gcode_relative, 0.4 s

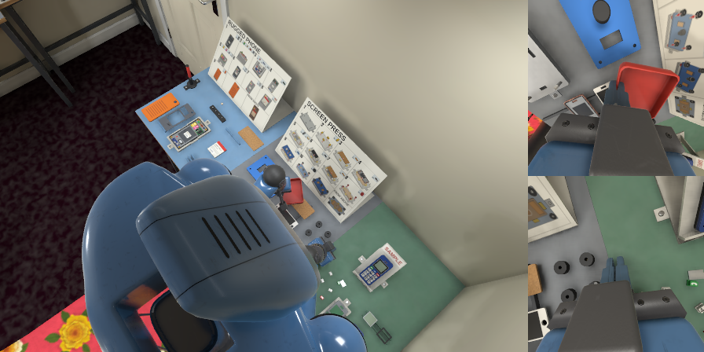R 424 -32 18, 59 -8 -80, -13 -99 0, 6. L 394 250 88, 17 1 -99, 82 -56 13, 2. Base. Camera 33 -111 1407, 25 32 -92, 79 -61 0

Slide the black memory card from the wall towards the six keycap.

T1 G91 G1 X-18.7 Y2.5 Z-0.4 A-0.3 B0.1 C5.2 S8.0
T2 G91 G1 X0.0 Y0.0 Z0.0 A0.0 B0.0 C0.0 S3.7
